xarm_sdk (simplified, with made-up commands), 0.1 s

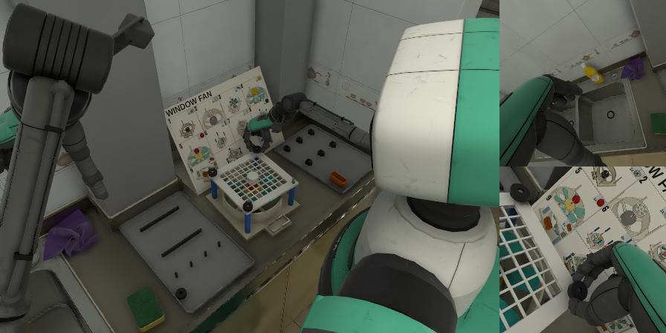R 499 -487 909, 1 0 -100, 99 14 1, 20, tips 15 28 124, 24 64 126, 7 64 125, -10 40 64, -21 39 58. L 424 173 1387, 0 0 -100, -100 0 0, 96, tips 15 12 123, 21 -106 124, 4 -106 125, -13 -107 122, -28 -104 102. Base. Camera 59 356 1719, 35 -64 -69, -87 -49 1
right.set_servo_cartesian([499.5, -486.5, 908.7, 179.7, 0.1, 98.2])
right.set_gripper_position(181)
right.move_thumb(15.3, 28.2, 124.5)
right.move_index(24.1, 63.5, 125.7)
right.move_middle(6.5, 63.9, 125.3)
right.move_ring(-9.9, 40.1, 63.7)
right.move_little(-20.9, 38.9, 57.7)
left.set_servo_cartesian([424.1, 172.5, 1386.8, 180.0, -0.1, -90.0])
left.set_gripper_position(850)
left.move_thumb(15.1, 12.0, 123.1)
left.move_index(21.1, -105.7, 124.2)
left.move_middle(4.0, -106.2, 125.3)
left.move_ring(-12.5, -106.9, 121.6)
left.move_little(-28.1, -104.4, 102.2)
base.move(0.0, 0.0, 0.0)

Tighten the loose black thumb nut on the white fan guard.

right.set_servo_cartesian([500.1, -486.4, 909.3, 179.4, 0.0, 74.1])
right.set_gripper_position(48)
right.move_thumb(15.7, 42.2, 120.4)
right.move_index(22.9, 54.5, 122.7)
right.move_middle(6.0, 56.4, 122.3)
right.move_ring(-9.9, 40.1, 60.8)
right.move_little(-20.2, 39.0, 55.9)
left.set_servo_cartesian([423.8, 172.4, 1387.0, 180.0, -0.1, -90.0])
